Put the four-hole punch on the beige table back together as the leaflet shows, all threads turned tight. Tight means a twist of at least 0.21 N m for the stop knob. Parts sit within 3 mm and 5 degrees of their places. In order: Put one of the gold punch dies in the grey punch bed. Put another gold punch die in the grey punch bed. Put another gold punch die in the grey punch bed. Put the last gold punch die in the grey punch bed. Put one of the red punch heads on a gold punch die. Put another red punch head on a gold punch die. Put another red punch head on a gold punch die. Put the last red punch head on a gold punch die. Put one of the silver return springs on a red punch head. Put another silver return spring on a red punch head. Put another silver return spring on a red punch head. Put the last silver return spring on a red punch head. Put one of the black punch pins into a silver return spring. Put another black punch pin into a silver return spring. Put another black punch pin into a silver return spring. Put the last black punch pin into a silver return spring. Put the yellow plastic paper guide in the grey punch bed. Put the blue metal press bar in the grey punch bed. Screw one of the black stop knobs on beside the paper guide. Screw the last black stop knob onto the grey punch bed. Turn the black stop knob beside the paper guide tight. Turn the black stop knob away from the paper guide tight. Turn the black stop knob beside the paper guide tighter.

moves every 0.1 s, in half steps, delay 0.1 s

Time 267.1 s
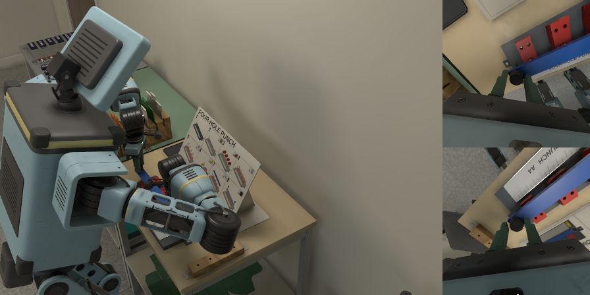C536 R455794549500600499481501598034e492738482 L413794620499600502495502400034e381704680

R500500500500390500500 L500500500501390498500
R500500500499390502500 L500500500501388498500e492516505
R500498500499390502500e507476507 L500500500500388500500
R500500500499388502500 L500500500500390500500
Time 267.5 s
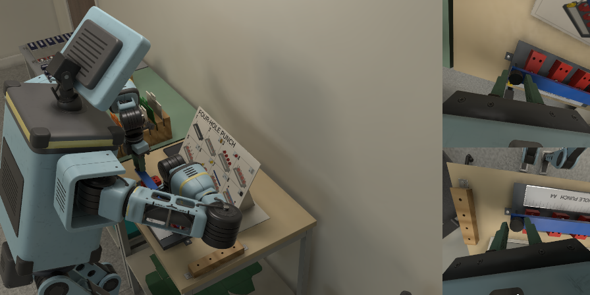C536 R455794549500600499415501553034e493734483 L413794620500600501570501429034e379708681

R500500500500390500500 L500500500502390501500
R500500500500390500500e504480505 L500500500502390501500
R500500500500388500500 L500500500500390500500
R500500500499388502500 L499500502500388500500
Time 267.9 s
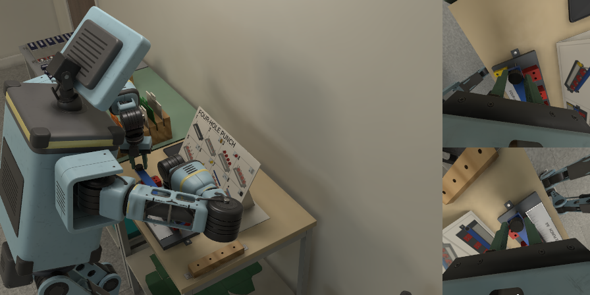C536 R455794549500600499404500473034e494729484 L413794620499600502600500503034e378712682

R500500500499390502500e505480508 L499502502500388500500e493516503
R500500500500390500500 L502500501500390500500
R500498500500390500500 L500500500500390500500
R500498500500390500500e503478507 L500500500500390500500
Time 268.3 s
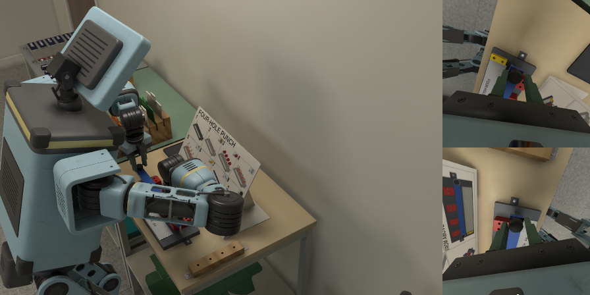C536 R455794549500600499445499416034e495725486 L413794620499600501573500568034e376716683

R500500500499390502500 L500500500500390500500
R502500501499388502500 L500500500503388499500
R500500500500388500500 L500500500502388501500e496516500
R500500500500390500500 L500500500500390500500
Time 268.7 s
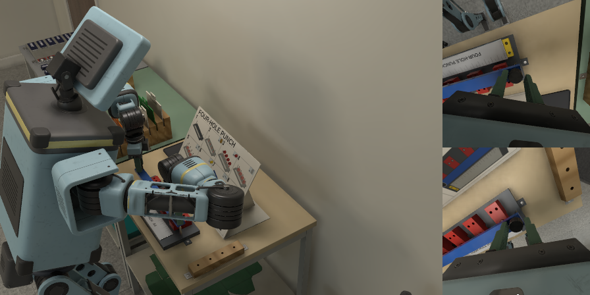C536 R455794549500600499524499403034e496721487 L413794620500600502499498600034e374721683

R499500502499390502500e504476509 L500500500500390500500
R499500502499390502500 L499502502500390500500
R500498500502390501500 L499500502501390498500e493516500
R500500500500388500500 L500500500501388498500
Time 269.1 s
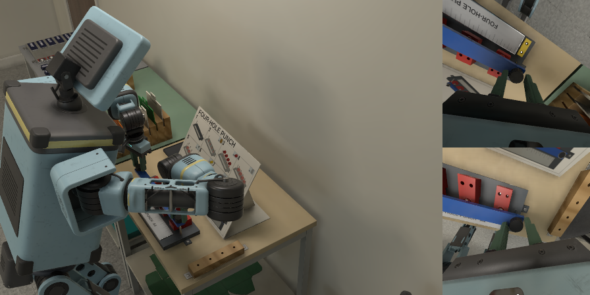C536 R455794550500600499592499461034e496716489 L413794620499600501420499559034e372725683

R501500498500388500500e500476512 L501500498500388500500
R500500500499396502500 L500500500500396500500
R500500500499436502500 L499500502500436500500
R500500500500478500466 L500500500500478500466
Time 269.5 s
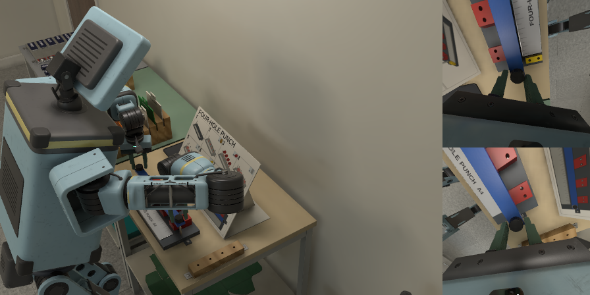C536 R455794549500600499593500536034e496712491 L413794620500600501401500487034e370729683

hold
hold
hold
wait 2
R500500500500546500500 L504500500501546498500e507486500
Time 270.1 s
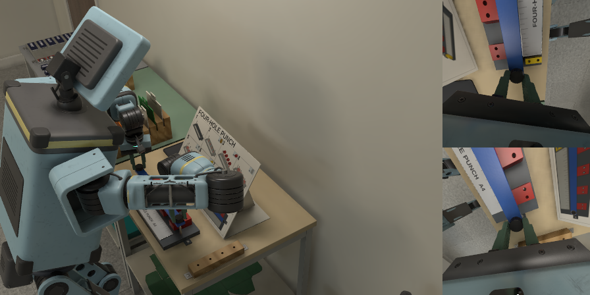C536 R455794549500600499592500540027e496712491 L413794620499600501401499483026e370730683

R500500500500592500500 L504500500500592500500
R500500500500608500500 L503500499500610500500
R500500500501610498500 L503500499498612499500e509478501
R503500499501612498500 L501500498498612499500
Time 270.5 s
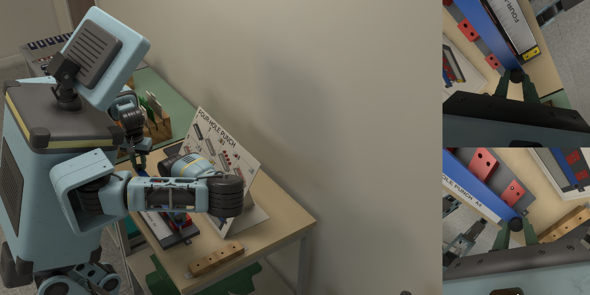C536 R455794549500600499600500498027e496715490 L413794620499600502403499525026e371727683

R503500499501610498500e498516492 L500500500498612499500
R503500499499610497500 L500500500498612499500
R503500499499610497500 L499498502499610502500e504478500
R503500499499612497500 L499498502499610502500
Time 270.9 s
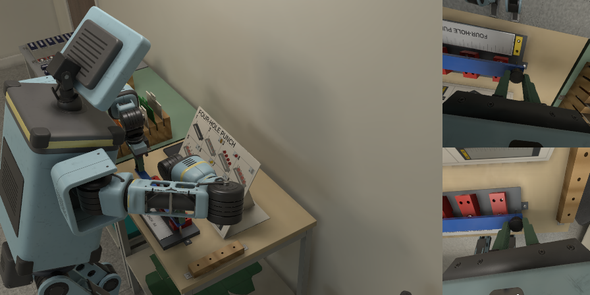C536 R455794549500600499558500419027e496719488 L414794620500600502463498593026e373723683

R501500498498612499500 L499498502499610502500e506476501
R501500498498610499500 L498498503499610502500
R501500498498610499500e498514496 L498498503499612502500e504476500
R501500498498610499500 L499498506499612502500
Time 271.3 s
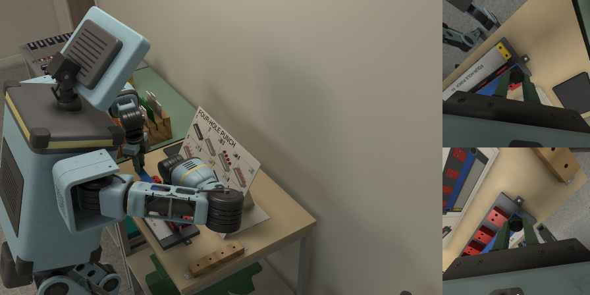C536 R455794550500600499480499402027e495724486 L414794619500600502543499590026e375719683

R501500498498612499500 L499498506500610500500
R501500498498612499500 L500498507500610500500e506476499
R501500498498610499500 L500498507502610501500
R501500498498610499500e498514496 L502498508502610501500
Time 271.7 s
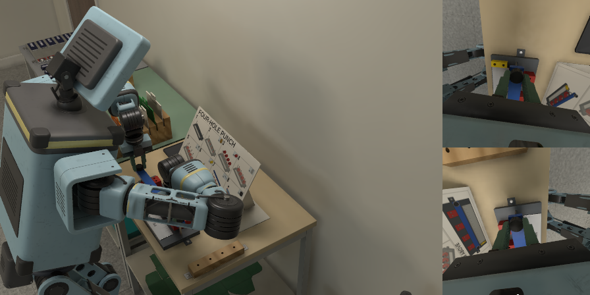C536 R455794550500600500414499449027e495728485 L413795619500600501596500529026e377715682

R501500498498612499500 L502498508503610499500
R501500498498610499500 L505498508501610498500e509474494
R501500498498610499500 L505498508501610498500e508472495
R501500498498610499500 L507498507501610498500e511472493
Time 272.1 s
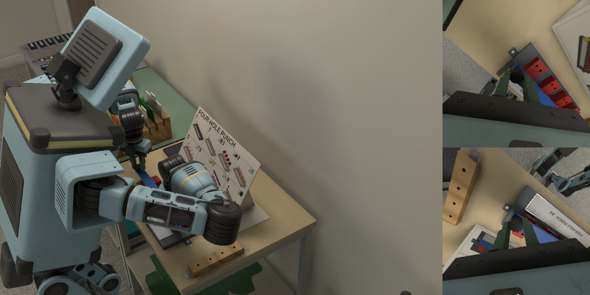C536 R455794550500600500402500519027e494731483 L413795619499600501591501459026e378710681

R501500498498612499500 L507498507501612498500
R501500498498610499500 L508498505499610497500
R501500498498610499500e496516500 L510498504499610497500
R501500498498610499500 L511498502499612497500
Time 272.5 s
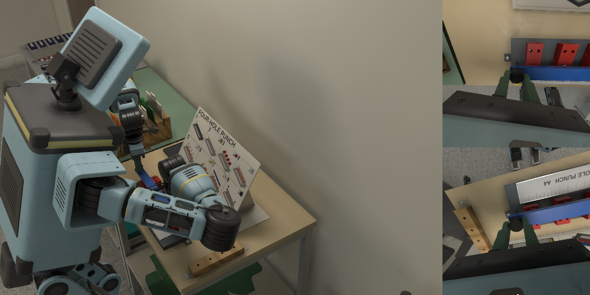C536 R455794550500600500456500590027e492736482 L412795620498600501522502402026e380706680

R501500498498610499500 L509498501499610497500e510474492
R501500498498612499500 L510498499497610498500e512470489
R501500498498604499500 L510498499497604498500
R501500498498564499500 L508498498497566498500
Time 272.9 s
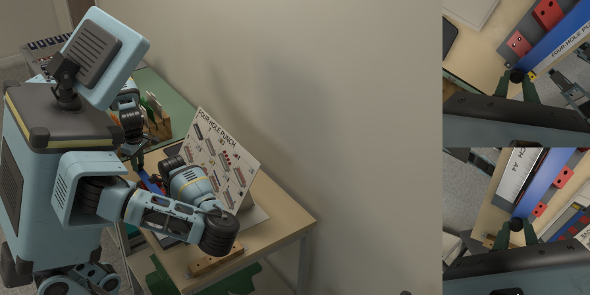C536 R455794550500600500526500597027e491740481 L412795620499600502452502412026e383701678

R501500498498524499510 L509498496498524499510
R501500498500504500507 L508498495498504499508
hold
hold
